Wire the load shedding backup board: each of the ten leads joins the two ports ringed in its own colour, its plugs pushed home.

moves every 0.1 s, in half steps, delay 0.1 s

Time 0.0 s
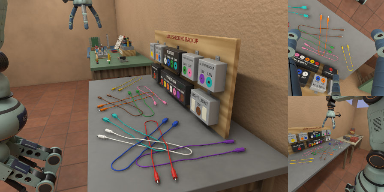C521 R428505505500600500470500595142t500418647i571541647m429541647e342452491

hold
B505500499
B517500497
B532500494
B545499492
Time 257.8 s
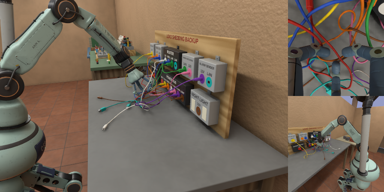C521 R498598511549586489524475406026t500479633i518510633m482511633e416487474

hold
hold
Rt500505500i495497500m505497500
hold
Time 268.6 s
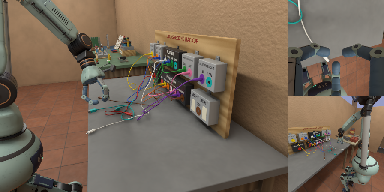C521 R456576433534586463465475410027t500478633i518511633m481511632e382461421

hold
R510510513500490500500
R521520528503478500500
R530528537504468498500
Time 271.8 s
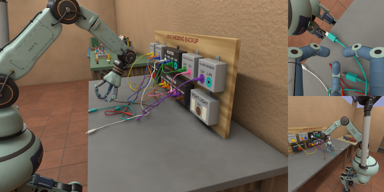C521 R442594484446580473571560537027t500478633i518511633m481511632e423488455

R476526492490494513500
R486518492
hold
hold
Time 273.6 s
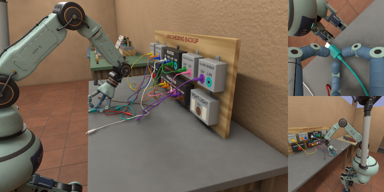C521 R432605480442575467564567538022t500481633i516509633m483509633e426494460

R500504500t500504500i495498500m505498500
R498506499t500504500i495498500m505499500
Rt500504500i495498500m505499500
Rt500504500i495498500m505499500
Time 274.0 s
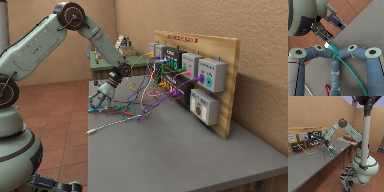C521 R432606480442575467564567538012t500486633i512506633m487506633e426494460

Rt500505500i495498500m505499500
Rt500500499i499500500m501501500
Rt500502498i496499497m504500497
Rt500503497i494498495m506498496
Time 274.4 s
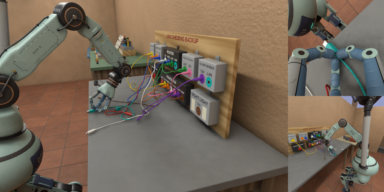C521 R432606480442575467564567538006t500488633i509504634m489504634e426494460

hold
R500500500
R500494500
R498486499
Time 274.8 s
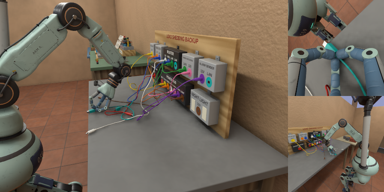C521 R432606480442574467564567538005t500489631i509504633m489504633e426494460

R498472499
R500466500t500501500
R502476501
R500492500t500501500i495498497
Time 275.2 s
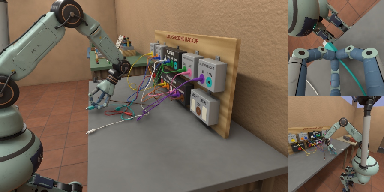C521 R432601480442575467564567538002t500491631i508504632m491503632e424491459

Rt500501500
hold
Rm505499497
R500502500i495498497
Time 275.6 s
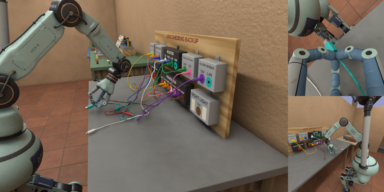C521 R432600480442574467564567538002t500492631i508504632m491503632e424491458

R500512500
R500522500
R500526500t500501500
R500522500
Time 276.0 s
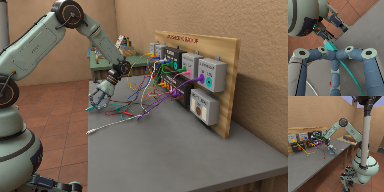C521 R432603480442574467564567538002t500492631i508504632m491503632e425492459

R502512501
hold
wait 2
Rt500499500i497499498m504500498
Rt500494501i503502499m498503499
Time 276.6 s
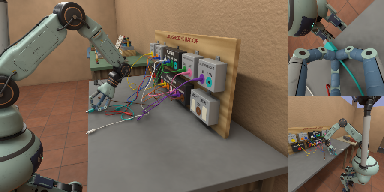C521 R432605480442574467564567538002t500492631i508504632m491503632e426494460

Rt500489502i509506500m492506500
Rt500489501i510507500m491507500
hold
hold
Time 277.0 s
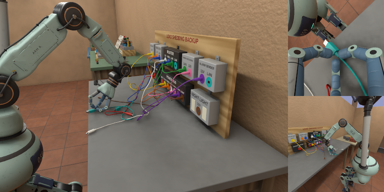C521 R432605480442574467564567538021t500481632i516509632m484509632e426494460

hold
Rm499501501
R502496501
R503492502m499501501
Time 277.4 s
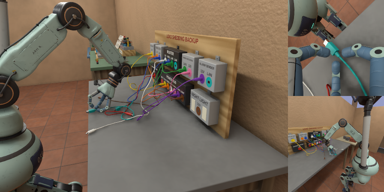C521 R432605480442574467564567538026t500479632i518511632m482510632e426494460

R509484504
R516474509
R517472510
R517476510
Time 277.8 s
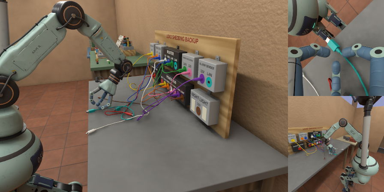C521 R435601482442574467564567538026t500479632i518511632m481511633e425493460

R512484507
R506492502
R502498501
hold
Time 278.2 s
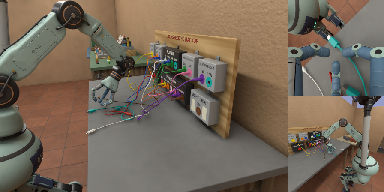C521 R437598483442574467564567538026t500479632i518511632m481511633e425493459

hold
hold
R483510490498502499500
R469522482498504499500
R470528483
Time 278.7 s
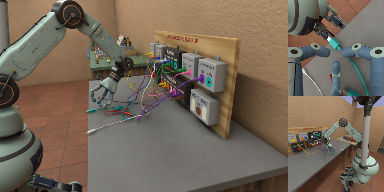C521 R435599482442574467565567537026t500479632i518511632m481511633e425492459

R480530487
R488524493
R492516497
hold
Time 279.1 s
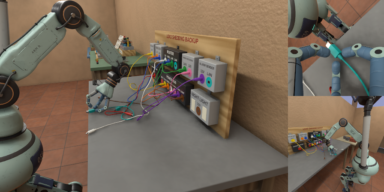C521 R430605479442574467565567536026t500479632i518511632m481511633e425493459

R498502499
Ri501500501
hold
Rt500505501i497498501m505498500
R500504500t500505500i496498500
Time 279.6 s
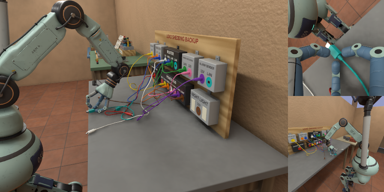C521 R430605479442575467565567536026t500479632i518510632m481510633e425493459

R500506500i495498500m505498500
R500506500t500504500i495498500m505498500
R500506500i495499500m505498500
Rt500504500i495499500
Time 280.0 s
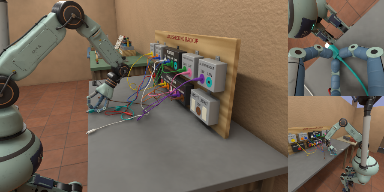C521 R430606479442575467565567536014t500485633i514506632m487506633e425493460

R498504499t500504500i495499500m505499500
Rt500505500i495499500m505499500
Rt500505500i495499500m505499500
Rt500501498i497500498m503500498
